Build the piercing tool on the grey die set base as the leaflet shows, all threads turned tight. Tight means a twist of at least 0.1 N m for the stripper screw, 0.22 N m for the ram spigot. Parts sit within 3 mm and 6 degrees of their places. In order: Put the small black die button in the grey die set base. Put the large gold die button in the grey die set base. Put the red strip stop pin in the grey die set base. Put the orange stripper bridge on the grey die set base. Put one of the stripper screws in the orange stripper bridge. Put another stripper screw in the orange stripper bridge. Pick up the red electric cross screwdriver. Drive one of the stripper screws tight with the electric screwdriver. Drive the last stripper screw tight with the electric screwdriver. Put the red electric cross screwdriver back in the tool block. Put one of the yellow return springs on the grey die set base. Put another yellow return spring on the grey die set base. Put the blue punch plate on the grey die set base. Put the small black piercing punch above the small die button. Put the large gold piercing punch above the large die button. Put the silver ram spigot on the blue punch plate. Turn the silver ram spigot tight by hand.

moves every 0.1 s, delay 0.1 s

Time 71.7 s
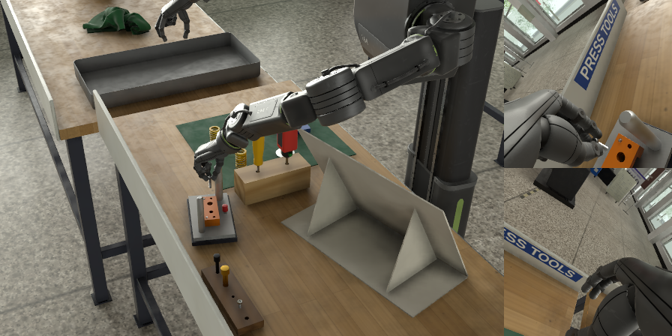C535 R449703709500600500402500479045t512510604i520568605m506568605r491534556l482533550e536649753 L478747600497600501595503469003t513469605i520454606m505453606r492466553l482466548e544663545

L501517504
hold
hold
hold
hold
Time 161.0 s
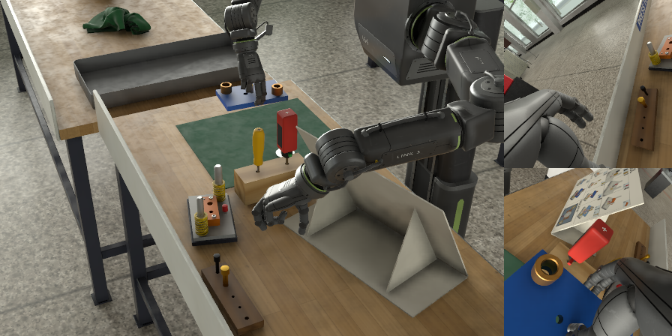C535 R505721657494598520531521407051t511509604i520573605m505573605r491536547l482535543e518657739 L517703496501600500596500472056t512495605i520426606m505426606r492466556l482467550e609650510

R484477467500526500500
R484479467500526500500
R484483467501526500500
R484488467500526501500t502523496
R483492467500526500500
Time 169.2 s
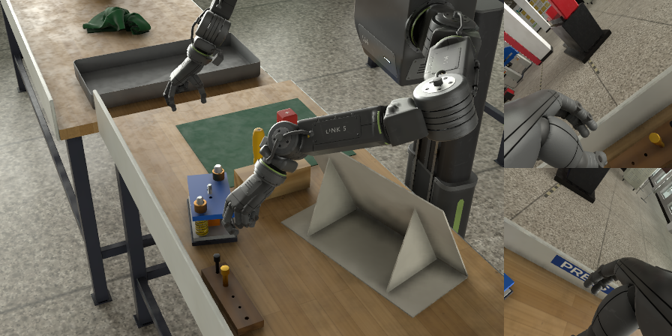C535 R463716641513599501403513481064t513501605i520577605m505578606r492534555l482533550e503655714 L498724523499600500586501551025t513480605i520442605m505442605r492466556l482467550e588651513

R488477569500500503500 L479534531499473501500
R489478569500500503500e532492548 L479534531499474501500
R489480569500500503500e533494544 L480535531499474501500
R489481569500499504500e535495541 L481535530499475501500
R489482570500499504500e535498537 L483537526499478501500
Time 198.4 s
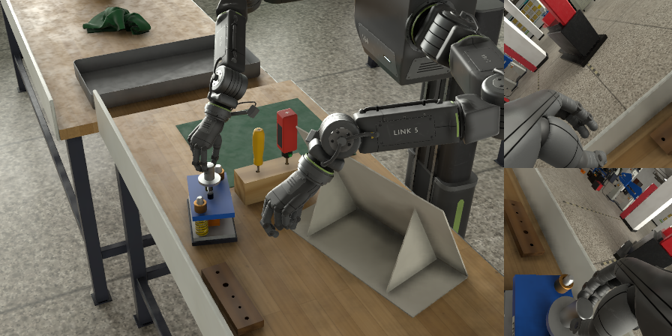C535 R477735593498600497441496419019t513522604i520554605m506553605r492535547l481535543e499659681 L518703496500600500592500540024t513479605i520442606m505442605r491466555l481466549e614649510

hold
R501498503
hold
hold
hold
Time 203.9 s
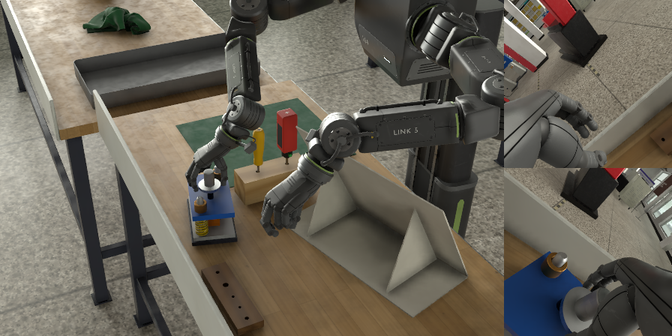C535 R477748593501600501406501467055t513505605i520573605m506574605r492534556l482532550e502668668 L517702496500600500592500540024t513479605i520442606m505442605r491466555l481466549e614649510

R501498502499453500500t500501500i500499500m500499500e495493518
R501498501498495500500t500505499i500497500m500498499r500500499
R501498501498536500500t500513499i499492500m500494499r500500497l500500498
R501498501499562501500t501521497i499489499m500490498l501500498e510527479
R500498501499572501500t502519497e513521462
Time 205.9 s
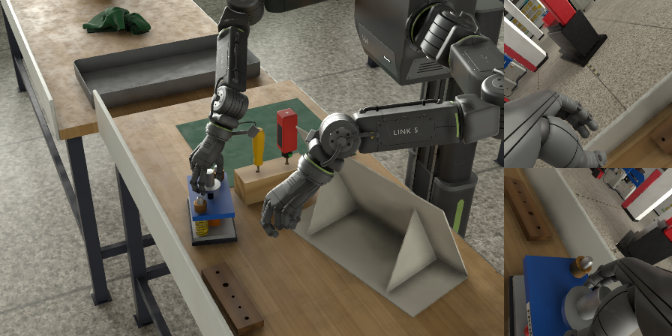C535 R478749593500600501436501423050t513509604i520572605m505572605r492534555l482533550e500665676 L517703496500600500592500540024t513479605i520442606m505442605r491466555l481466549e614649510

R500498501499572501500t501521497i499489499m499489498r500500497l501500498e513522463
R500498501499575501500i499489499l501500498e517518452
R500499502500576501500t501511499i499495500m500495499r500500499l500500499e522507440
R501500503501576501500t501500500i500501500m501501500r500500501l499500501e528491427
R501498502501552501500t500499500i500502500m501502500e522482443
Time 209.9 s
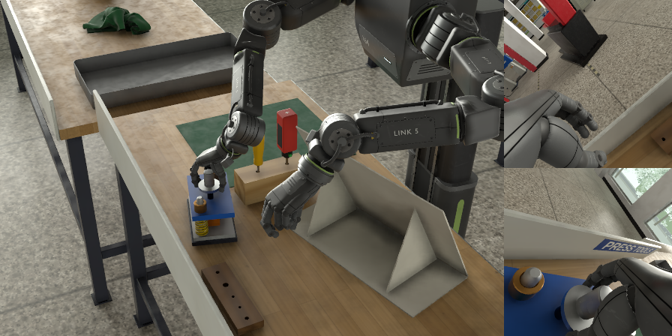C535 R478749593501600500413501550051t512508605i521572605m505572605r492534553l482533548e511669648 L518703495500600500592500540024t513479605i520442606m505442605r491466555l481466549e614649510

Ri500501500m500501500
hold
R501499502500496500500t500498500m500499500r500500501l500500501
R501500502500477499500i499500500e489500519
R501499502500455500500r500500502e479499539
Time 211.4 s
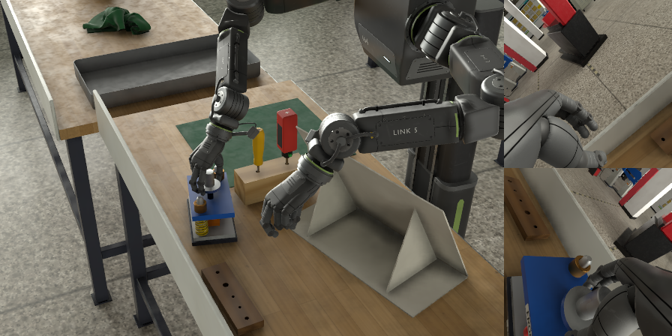C535 R478749593501600501432501427049t512509605i520570605m505571605r492534555l482533550e501667676 L517703496500600500592500540024t513479605i520442606m505442605r491466555l481466549e614649510

R500498501499574501500t502520497i499488499m500488498l500500498
R500498502500576501500t501513499i499492500m500492499e520512444
R501499502501576501500t500505500i500498500m500498500r500500501l500501500e526497432
R502499502501569501500t500501500i500502500m500502500l500500501e529481428
R502498502501531502500t500500499i500502500m500502500e514482462
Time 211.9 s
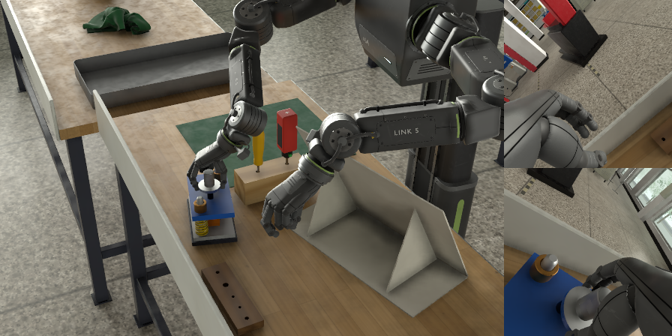C535 R478749593502600500401502513048t512509605i521569605m506569605r492534552l482533547e506673660 L518703496500600500592500540024t513479605i520442606m505442605r491466555l481466549e614649510

R501497501500486502500t500499500i499502500m500503500e495492506
R500497502500450501500t500498500i499502500m500502500e480497541
R500497503499433500500t500497500i500503500m500503500e476499556
R501498502499426500500i500502500m500501500
R502498501499424500500t500503500i500497500m500497500r500500502l500500502e484496553
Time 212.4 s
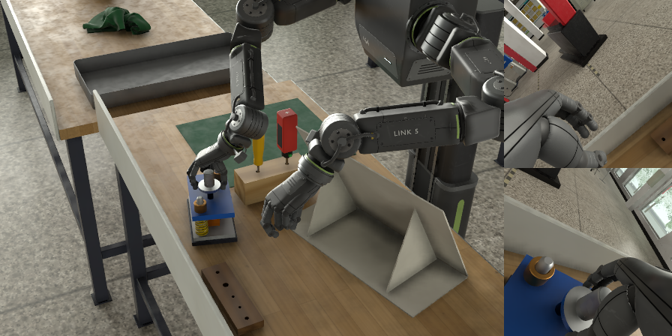C535 R477749593501600501400501505054t512507604i520573605m506574605r492534554l482533548e505669659 L517703496500600500592500540024t513479605i520442606m505442605r491466555l481466549e614649510

R502498500500423500500i500495500m500495500
R502498501499431500500m500495500
R501498501499469501500t500503500i500499500m500499500
R500498502498514501500t500511499i499496500m500496499r500501498l500500499e502511501
R501498501499549501500t501520498i499492500m500492499r500500497l501500498
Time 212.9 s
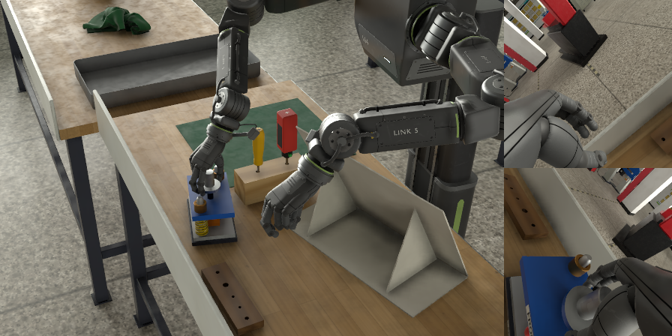C535 R478749593501600502435502424050t513508604i520571605m506571605r492534555l482533550e500665675 L517703496500600500592500540024t513479605i520442606m505442605r491466555l481466549e614649510

R500498501499567501500t501521496i499491499m499490498e511522469
R500498501499573501500t501521496i499489499m499488498r500500498l501500498
R500498501500575501500t501515498i499492499m500492499e520513446
R501499502501575501500t500505500i500498500m500498500r500501500l500500501e525500434
R501499502501568501500t501500500i500502500m500501500r500500501e529484429
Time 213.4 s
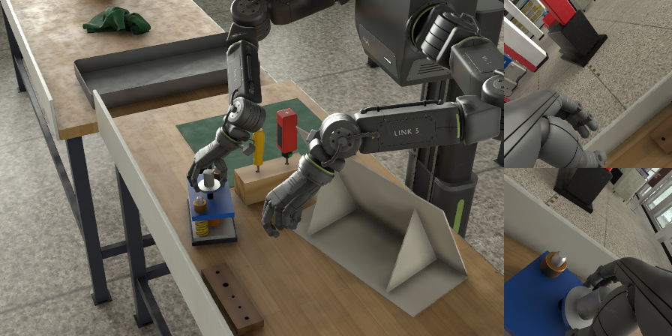C535 R478749593502600500400502493047t512510604i520570605m505570605r492534552l483533547e504673665 L518703495500600500592500540024t513479605i520442606m505442605r491466555l481466549e614649510

R501498502501530502500t500499500i500503500m500502500e514484462
R500497501500486502500t500499500i500503500m500503500e495492506
R500497502499450501500t500498500i500503500m500503500
R500498503499433500500i500501500e477497555
R501498503499426500500m501500500e480500558
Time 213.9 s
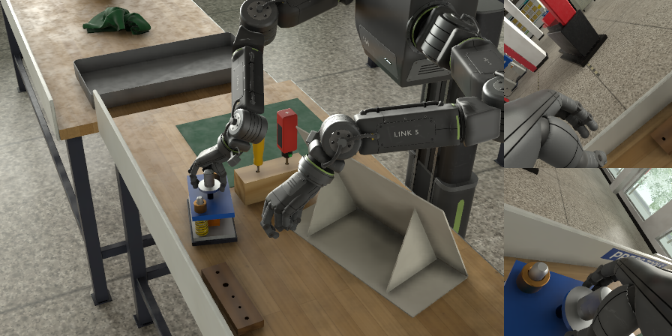C535 R477749593501600500403500524054t513507605i521574605m505573605r492534553l482533549e507669655 L518703495500600500592500540024t513479605i520442606m505442605r491466555l481466549e614650510

R502498501500424500500i499497500m500497500r500500502l500500502
R503498500500423500500i499495500m500495500
R503498500499431501500t500502500i499499500m499499500l500500501
R502498501498469501500t500510500i500497500m500497500l500500499
R501498502498513501500t501517498i500493500m500493499r500500498l500500498e501509500
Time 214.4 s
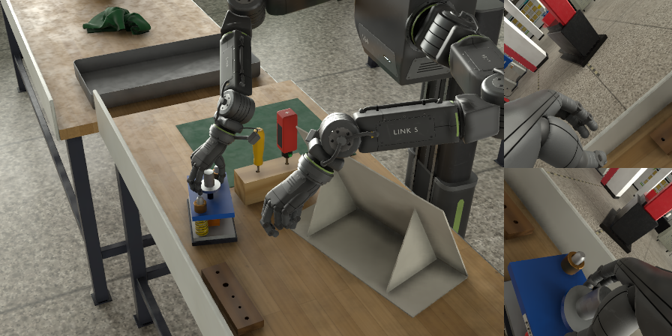C535 R478749593501600502427502432052t513507604i520572605m505571605r492534555l482533550e501666673 L517703496500600500592500540024t513479605i520442606m505442605r491466555l481466549e614649510

R501498501499549500500t501522496i500490499m500490498
R500498501499567501500t502520497i499490499r500500498l501500498
R500498500499574501500i499489499m499489498r500500498l501500498e516523458
R500498501500576501500t501513499i499493500m500493499e521514446
R501499501501576501500t500505500i500498500m500498500r499500500l500500501e526499433
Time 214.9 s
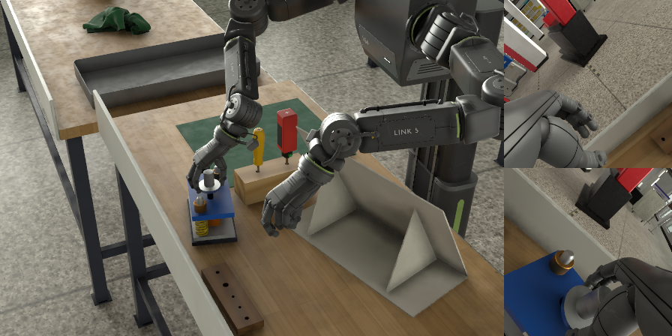C535 R478749593501600500404501473047t512510605i520570605m505570605r492534552l483533547e503672669 L518703496500600500592500540024t513479605i520442606m505442605r491466555l481466549e614649510

R502499502501568501500t500501500i500501500m500502500r500500501e528487430
R502498502501530502500t500500499i500502500m500503500
R501497501500486502500t500499500i500503500m500503500e495491506
R500497502500450501500t501498500i500503500m500503500
R500498503499433500500t501498500i500503500e477499555
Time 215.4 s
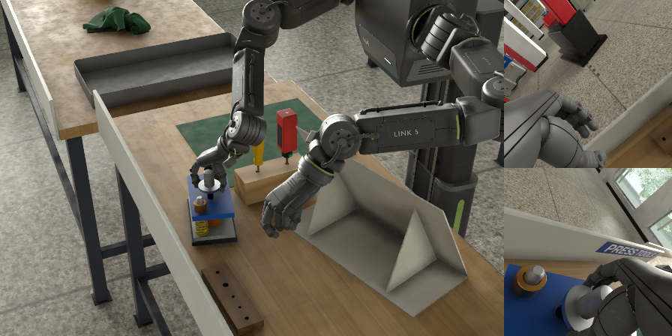C535 R478749593501600500407500538051t512508604i521572605m505573605r492534553l482533548e509669651 L518703495500600500592500540024t513479605i520442606m505442605r491466555l481466549e614649510

R501498502499427500500t500497500i500501500m500501500r500500501e480501559
R502498501499425500500t500501500i499497500m500497500r499500503l500500502
R502498500499424500500t500501500i499495500m500495500
R502499501499431500500t500501500i500495500m500495500
R501498501499469501500t500506500i500498500m500498500r501500500
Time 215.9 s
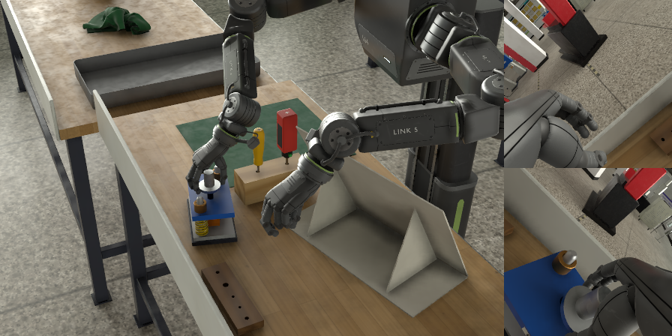C535 R478749593501600501415502447053t512507604i520572605m505572605r491534555l482533550e501667672 L517703496500600500592500540024t513479605i520442606m505442605r491466555l481466549e614649510

R500498501499513501500t501513499i500495500m500495499r500500498l500500498e502509499
R501498501499549501500t501520497i499491499m500492498
R501498501499567501500t502520497i499490499m500490498r500500497l501500498e511522469
R501498501499574501500t502520497i499489499m500489498l501500498
R500498501500576501500t502514499i499493500m500493499e521515446
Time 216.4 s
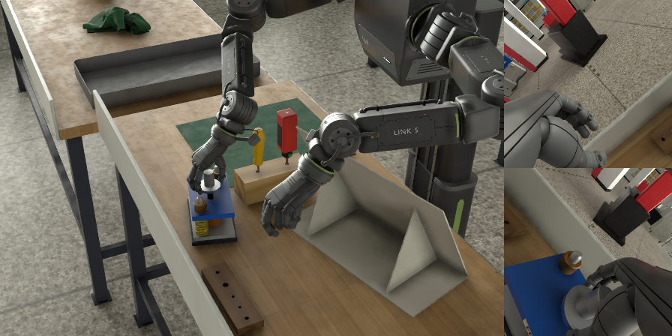C535 R478749593501600501416502446047t512511604i520570605m505570605r492534554l482533549e502670672 L518703496500600500592500540024t513479605i520442606m505442605r491466555l481466549e614649510

R501499501501576501500t501505500i500498500m500498500r500500501l499500500e526501434
R502499502501572501500t501500500i500501500m500501500e531485425
R501497501501553502500t500499500i500502500m500502500l500500501
R500496501500532502500t500499500i500503500m500503500e518490463
Rt500498500i500503500m500503500e510494481
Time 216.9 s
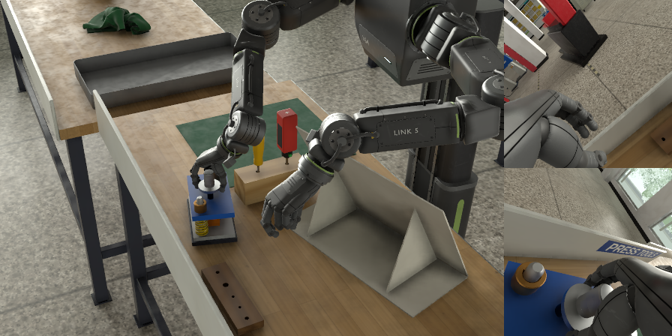C535 R478750593502600500412501547050t511509604i521571605m505571605r492534553l482533548e511670649 L518703495500600500592500540024t513479605i520442606m505442605r491466555l481466549e614649510

Rt501498500i500503500m500503500
R501498502i500501500m500501500
hold
hold
R501500501500477500500t500499500r500500501l500500501e488504520
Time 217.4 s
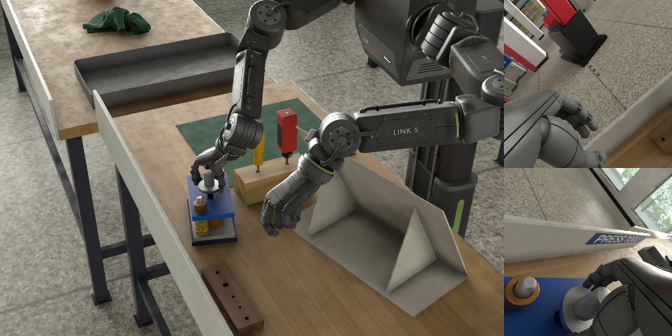C535 R478749593501600500418501557056t512506604i521574605m505574605r492534554l482533548e513668645 L517703496500600500592500540024t513479605i520442606m505442605r491466555l481466549e614649510

R501500502500455500500e478506542
R500499502500436500500t501499500r500500501l500500501
R501498502499429500500i499499500r500500501l500500501e474497559
R501498501499426500500e479500560
R502498501499425500500t500503500i500497500m500497500
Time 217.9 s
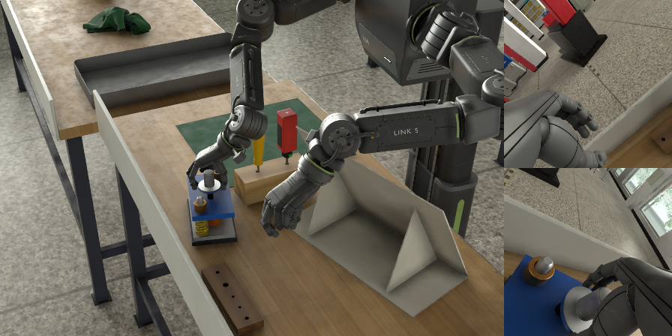C535 R477749593501600501400501506056t512505605i520574605m505574605r492534555l482533549e505668659 L517703496500600500592500540024t513479605i520442606m505442605r491466555l481466549e614649510

R502498501499425500500t500505500i500495500m500495500
R502498502499432500500t500505500i500498500m500498500
R501498502499470501500t500501500i500498500m500498500
R500498501498514501500t500506500i500496500m500496500e502510499
R501498501498550501500t500514499i499491500m500492499r500500498l501500498
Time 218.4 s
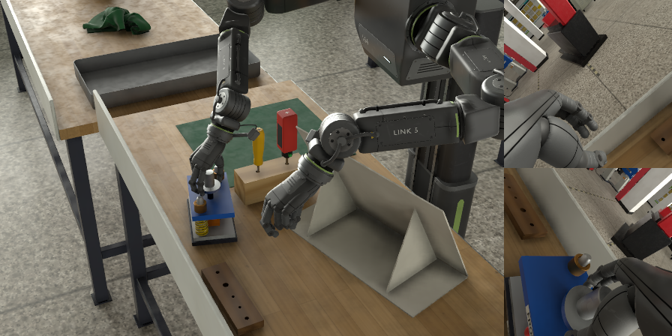C535 R478749594500600502434502425050t513509605i520571605m505571605r492534555l482533550e500665675 L517703496500600500592500540024t513479605i520442606m505442605r491466555l481466549e614649510

R501499501499568501500t502521497i499489499m500489498e512523468
R501499501499574501500r500500497
R501499501500576501500t502516498i499491499m500492498l500500499e521514444
R502500502501576501500t501505500i500498500m500498500r500500501l500500501e526499432
R502499502501569501500t500499500i500501500m500501500e529484428
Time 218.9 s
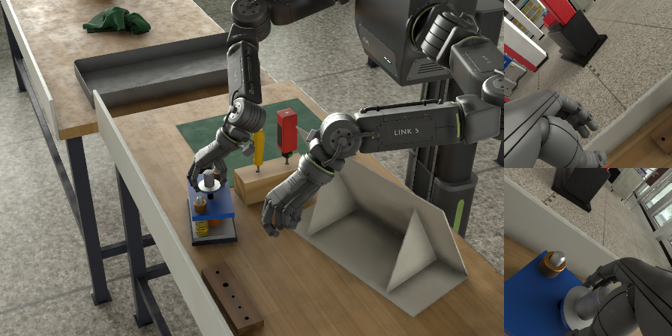C535 R478749593501600500400501495047t512510605i520569605m505569605r492534552l482533548e505673664 L518703496500600500592500540024t513479605i520442606m505442605r491466555l481466549e614649510

R501498501501531501500t500499500i500502500m500502500e515482461
R500496501500487501500t500498500i499502500m500503500e495490505
R499496502499451501500t500497500i500503500m500503500e480491538
R500497503499433501500i500502500e476496554
R501498502499427500500t500498500i500501500e480502559
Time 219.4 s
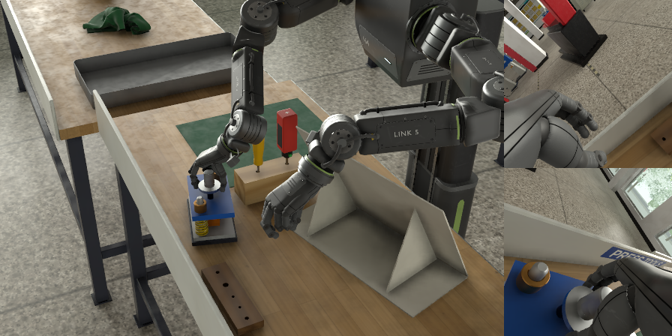C535 R478749593501600501403501525053t511507605i520572605m505573605r492534554l482533549e507669654 L518703495500600500592500540024t513479605i520442606m505442605r491466555l481466549e614649510

R502499501500424500500t501503500i500497500m500497500r500500501l500500501
R502499501500424500500t501499500i500495500m500495500
R502499501499431501500t501501500i499500500m500499500
R502498502498469501500t501507500i499498500m500497500
R501498502498514501500t501515499i499494500m500494499r500500498l500500498
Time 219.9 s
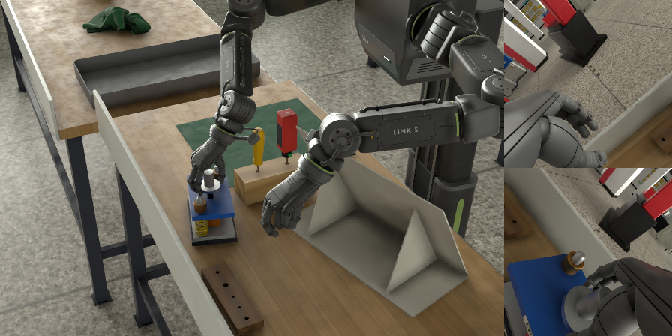C535 R478750593501600502426502433052t512506605i520571605m505571605r492534555l482533550e501666674 L517703496500600500592500540024t513479605i520442606m505442605r491466555l481466549e614649510

R501498501499550500500t501522497i500489499m500489498
R500498501499568500500t502519497r500500497l501500498e512525468
R500498501499574501500t503520497i499488499m500487498l501500498e516520454
R501499501500576501500t502514498i499492499m500491498e520510443
R502500502501576501500t501505500i500498500m500498500r500500501l499500500e525495430
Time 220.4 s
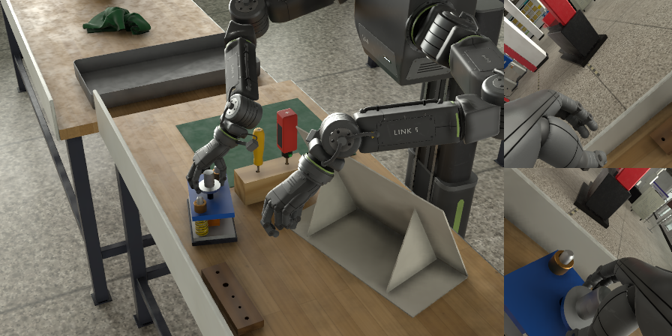C535 R478749593502600500403502474047t512510605i520570605m505570605r492534552l483533547e503673669 L518703496500600500592500540024t513479605i520442606m505442605r491466555l481466549e614649510

R502499502501569501500t500501500i500501500m500501500e529482427
R501498502501531502500t500499500i500502500m500502500l500500501e514483461
R500496501500487502500t500498500i500503500m500503500e495490504
R499496501500451501500t500498500i500503500m500503500e481492537
R500497503499434500500t500498500m500503500e476496554
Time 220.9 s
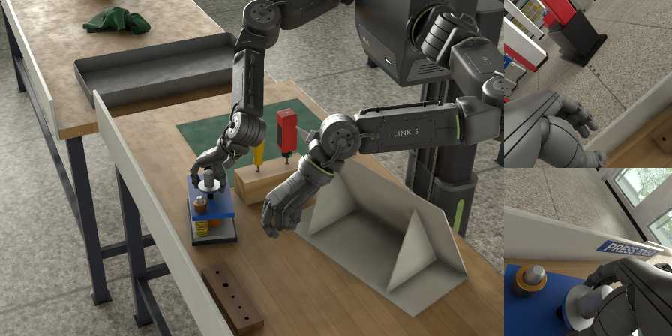C535 R478750593501600500408501539051t511508605i521572605m505572605r492534553l482533547e509669651 L518703495500600500592500540024t513479605i520442606m505442605r491466555l481466549e614649510

R501498502499427500500m500501500e480502559
R502499502499425500500t501499500i499497500m500497500r500500503l500500503
R502498501499424500500i499495500m500495500
R502499501499432501500t501500500i499500500m500499500l500500502
R501498501499470501500t501507500i500498500m500498500r499500500e497501517
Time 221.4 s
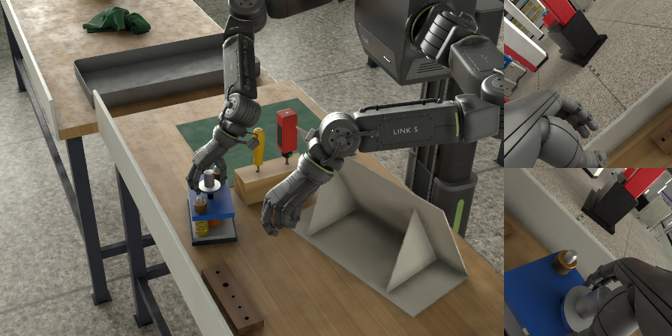C535 R478750593501600501414502448053t512506605i520571605m505571605r492533555l482533550e502668671 L517703496500600500592500540024t513479605i520442606m505442605r491466555l481466549e614649510

R501498501499514501500t501515499i500494500m500494499r500500498l500500498
R501498501499550500500t501521497i500490499m500490498r500500497l501500498e508525485
R500499501499567501500t502520497i499490499m500490498l501500498e512523468
R500499501499574501500t503520496i499488499m500488498r500500498l501500498e516518454
R501499501500576501500t502515498i499492500m500491499e521511443
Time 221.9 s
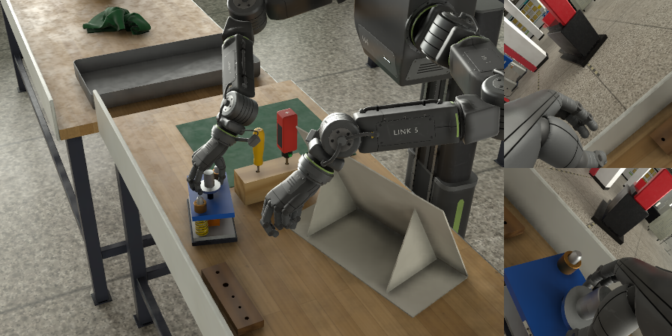C535 R478750593501600501410502456047t512511605i520570605m505571605r492533553l483533548e502672672 L518703496500600500592500540024t513479605i520442606m505442605r491466555l481466549e614649510

R501500502501577501500t501505500i500498500m500498500r500501500l500500501e526496431
R502499502501569501500t500501500i500501500m500502500r500500501e529483427
R501498502501531502500t500499500i500502500m500502500e514482461
R500495501500487502500t500498500i500503500m500503500e495489505
R499495502500451501500t501498500i500503500m500503500e480492538
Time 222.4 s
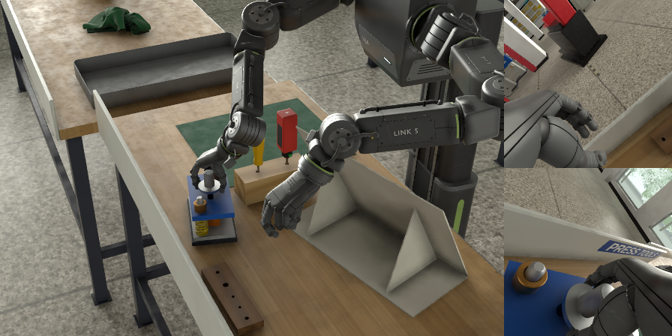C535 R478750593501600500410501544049t511509605i521571605m505571605r492534553l482533548e510670650 L518703495500600500592500540024t513479605i520442606m505442605r491466555l481466549e614649510

R500497503499434500500t500498500m500503500e476496553
R501498503499427500500m500501500e479500559
R502499502499425500500t501500500i499497500m500497500r500500502l500500502
R502499501499424500500t501500500i499495500m500495500
R502499501499431500500m500495500l500500501
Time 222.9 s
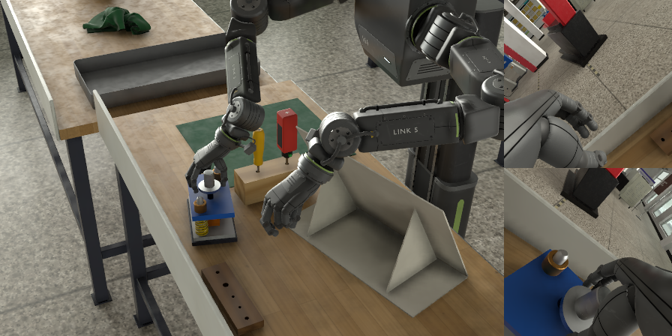C535 R477749594501600501406501467055t512506605i520573605m505574605r492533554l482533549e502668668 L517702496500600500592500540024t513479605i520442606m505442605r491466555l481466549e614649510

R501498501499470501500t501506500i500498500m500499500e497502516
R501498501499514501500t501514499i500495500m500496499r500501498l500500498
R501498501499550501500t501521497i499491499m500492498r500500497
R501498501499568501500t502520497i499490499m500491498l501500498e513524468
R500498501499574501500t503520497i499488499m500488498r500500498l501500498e516517454
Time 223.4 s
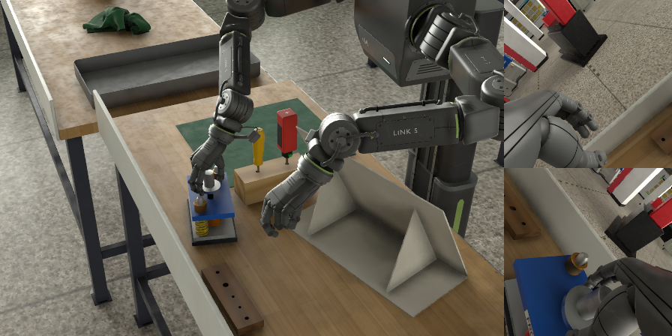C535 R478750593501600501420502440047t512511604i520570605m505571605r492534554l482533549e501670675 L517703496500600500592500540024t513479605i520442606m505442605r491466555l481466549e614650510

R500499501500576501500t502514498i499492499m500492499e521509442
R501500501501576501500t501505500i500498500m500498500r500501500l499500500e526495430
R502499502501573501500t500501500i500501500m500502500r500500501e532483423
R501497501501554502500t500499500i500502500m500502500l500500501
Ri500503500m500503500e519490463
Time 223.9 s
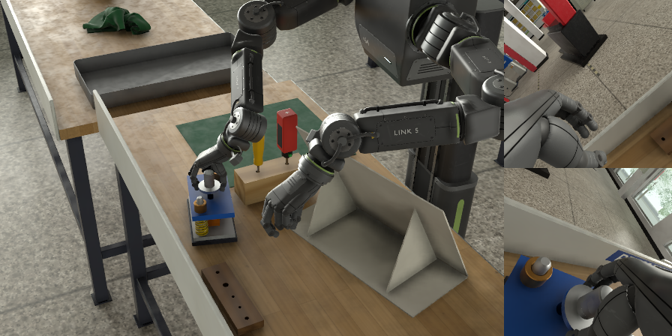C535 R478750593502600500406502534048t512510604i520570605m505570605r492534552l482533547e509672653 L518703496500600500592500540024t513479605i520442606m505442605r491466555l481466549e614649510

R500495501500514502500t501498500i500503500m500503500
Rt501498500i500503500m500503500
Ri500501500m500501500
Rt500498500r500500501l500500501
Rt500498500r500500502
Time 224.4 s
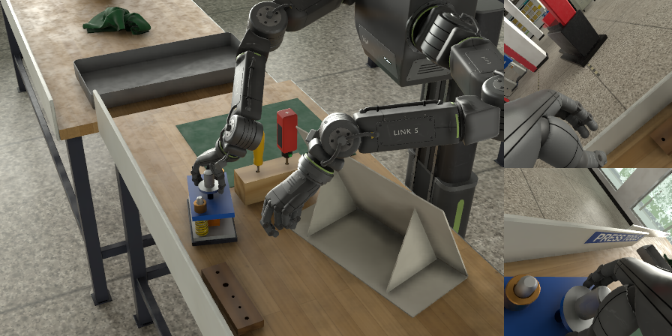C535 R478749593500600500419500559055t512507604i520574605m505574605r492534553l482533548e513669645 L517703496500600500592500540024t513479605i520442606m505442605r491466555l481466549e614649510

Rl500500502
R501499501500497500500t501499500
R501499502500481500500e490500516
R500499502500463500500r499500501e481502533
R501499502500449500500
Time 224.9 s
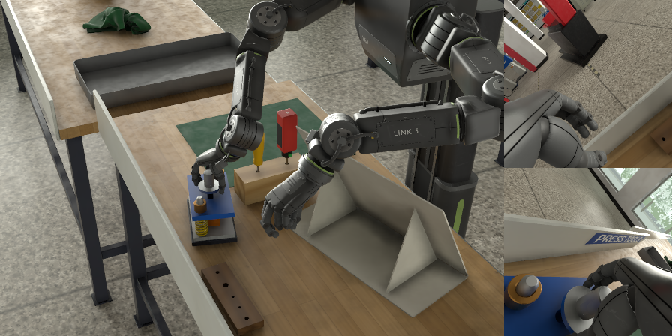C535 R478749593500600500417500555056t512505604i520574605m505574605r492534555l482533550e512669646 L518703495500600500592500540024t513479605i520442606m505442605r491466555l481466549e614649510

R501499501499442500500
R501498501499440500500e480497549
R502499501499439499500e483505553
R502499501499439500500
R501499502499438500500t500503500i500497500m500497500
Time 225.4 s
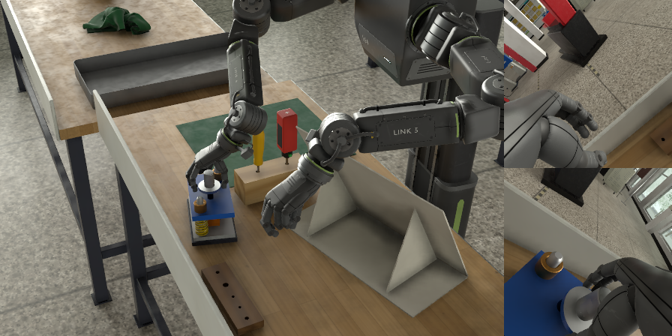C535 R477750593500600501400500492057t513505604i520574605m505574605r491534555l482533550e504668663 L517703496500600500592500540024t513479605i520442606m505442605r491466555l481466549e614649510

R501499502499438500500t500505500i500495500m500495500
R501499502499445500500t500502500i500499500m500499500
R501499502499480500500t500509500i499496500m500496500r500500499l500500499
R501498501499520500500t501516499i499492500m500492499r500500497l500500498
R501498501499553500500t501521497i499489499m500489498l501500498
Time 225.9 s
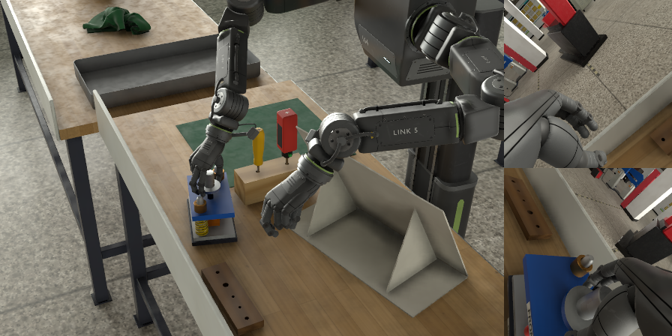C535 R478750593500600501438501422050t513509605i520572605m505572605r491534555l482533550e500665675 L517703496500600500592500540024t513479605i520442606m505442605r491466555l481466549e614649510

R500498501499569501500r500500498l501500498
R500499501499575501500t503520496i499488499m500488498r500500498l501501498e516521456
R501499502500576501500t502514498i499492500m500492499l500500499e520511443
R501499502501576501500t501505500i500498500m500498500r500500501e525496431
R502499502501569501500t499500500i500501500m500501500l500500501e528484429
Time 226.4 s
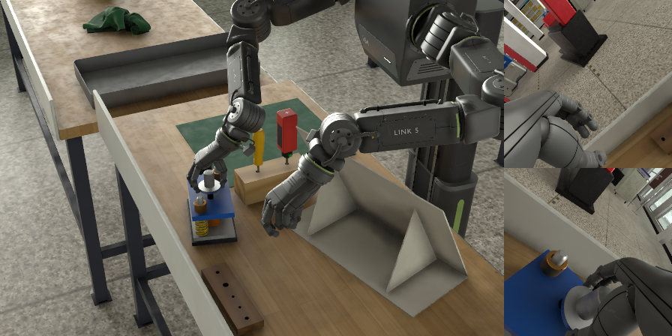C535 R478750593502600500400501492047t512510605i520569605m505569605r491534552l482533547e505674665 L518703496500600500592500540024t513479605i520442606m505442605r491466555l481466549e614649510

R501498502501531501500t499500500i500502500m500502500r500500501l500500501e513484462
R501497501500487502500t500499500i500503500m500503500e495492505
R500496501500451501500t501498500i500503500m500503500
R500497503499433501500t501498500m500503500e477495552
R501498502499427500500m500501500e480496556
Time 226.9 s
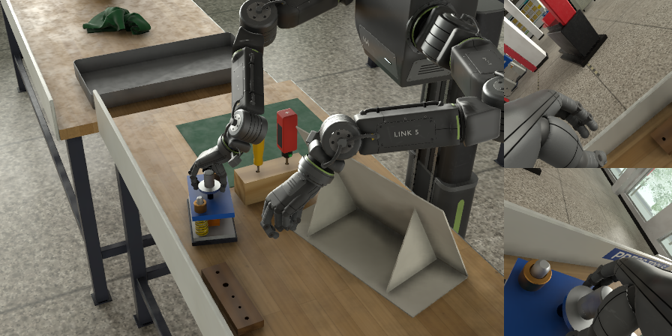C535 R478750593501600501402501522052t511508605i521573605m505573605r491533553l482533548e507670655 L518703495500600500592500540024t513479605i520442606m505442605r491466555l481466549e614649510

R502498502499425500500t501500500i499497500m500497500r500500503l501500502e484500554
R502499501500424500500t501500500i499495500m500495500
R502499501499431500500m500495500
R501498501499470501500t500506500i500499500m500499500r500501500e497495513
R500497501498514501500t500514499i500495500m500495499r500500498l500500498
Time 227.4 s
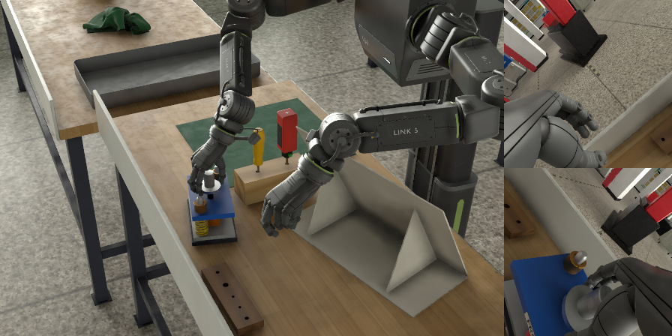C535 R478750593501600502428502430052t513507605i520571605m505571605r492533556l482533550e501667674 L517703496500600500592500540024t513479605i520442606m505442605r491466555l481466549e614650510

R501498501498550501500t501520497i500491499m500492498e507520484
R501498501499568501500t502520497i499490499m500491498r500500497
R500498500499574501500t503520497i499488499m500488498l501500498e516521457
R500498501500576501500t502514498i499492499m500492499e520513445
R501499501500576501500t501505500i500498500m500498500r500500501l500501500e525500433
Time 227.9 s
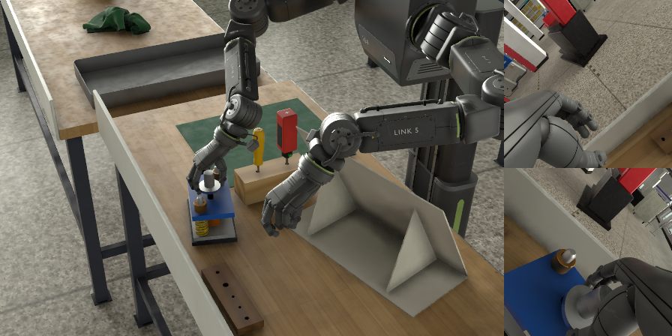C535 R478750593501600500404501472047t512511605i520570605m505570605r492534552l482533547e503672669 L518703496500600500592500540024t513479605i520442606m505442605r491466555l481466549e614649510

R501498502501569501500t500501500i500502500m500502500l500500501e528486429
R501497501501531502500t500499500i500503500m500503500e514485462
R500497501500487502500t500499500i500503500m500503500e496489503
R500497501500451501500t501498500i500503500m500503500
R500498503500433500500t501498500m500503500e477495553
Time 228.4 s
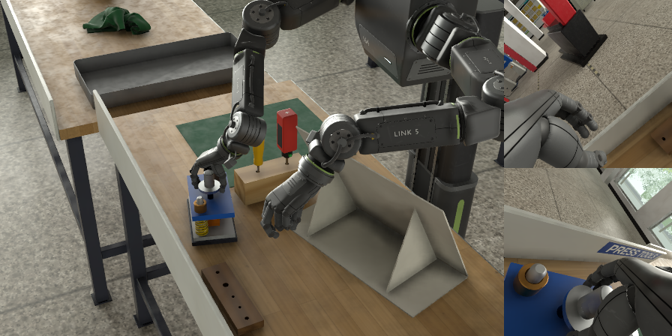C535 R478750593501600500407501536051t511508605i520572605m505572605r492534553l482533548e509670652 L518703495500600500592500540024t513479605i520442606m505442605r491466555l481466549e614649510

R501498503500427500500i500501500m500501500e480501558
R502498502499425500500t501500500i499497500m500497500r500500502l500500502
R502498501499425500500i499495500m500495500e488489542
R502499501499431500500i500495500m500495500e492486528
R501499501499467500500t500506500i500498500m500499500
